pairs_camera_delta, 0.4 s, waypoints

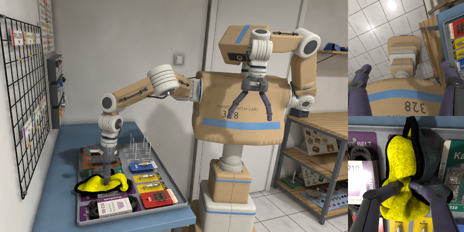R -264 250 919, -14 97 21, -35 -25 90, 4, tips 0 -10 145, 0 11 146. L 279 1 876, -6 96 28, -100 -6 -3, 126, tips 0 75 146, 0 -74 147. Base. Camera 566, 7 -96 -28

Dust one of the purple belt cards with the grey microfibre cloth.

R: position x=-38 y=+0 z=-13 rotation rx=-0.1 ry=+0.0 rz=+0.1 grip=-4 thumb thumb_x=+0 thumb_y=+25 thumb_z=-14 index index_x=+0 index_y=-35 index_z=-22 | L: position x=-1 y=+0 z=+0 | base forward=+0 left=+0 turn_left=+0.0
